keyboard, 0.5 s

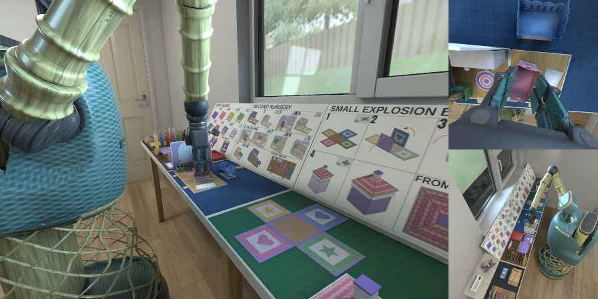R -98 256 747, 0 100 1, 28 1 -96, 39. Camera 304, -1 24 97, 100 5 0

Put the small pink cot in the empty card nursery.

> z11
